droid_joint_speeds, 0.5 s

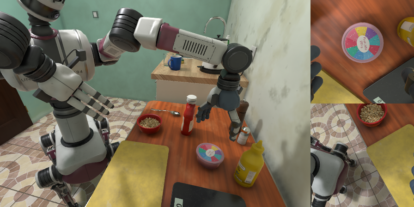R joints 138 20 74 96 -31 -61 39, 491 74 277, -33 51 -79, 91 39 -12, 126, tips 0 -76 145, 23 74 147, 0 74 147, -23 74 147. L joints 133 -6 -57 63 55 -76 134, 696 441 173, 0 0 -100, 100 0 0, 107, tips 0 62 145, 23 -62 147, 0 -62 147, -23 -62 147. Torso joints 106. Camera 940 37 496, -74 46 -49, 52 85 1

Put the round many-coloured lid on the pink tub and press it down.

[0.00, 0.00, 0.00, 0.00, 0.00, 0.00, 0.00, 0.00, 0.000, 0.000, 0.000, 0.000, 0.000, 0.000, 0.000, 0.000, 0.000, 0.000, 0.000, 0.000, 0.00, 0.00, 0.00, 0.00, 0.00, 0.00, 0.00, 0.13, 0.000, 0.000, 0.000, 0.000, 0.000, 0.000, 0.000, 0.000, 0.000, 0.000, 0.000, 0.000, 0.000]
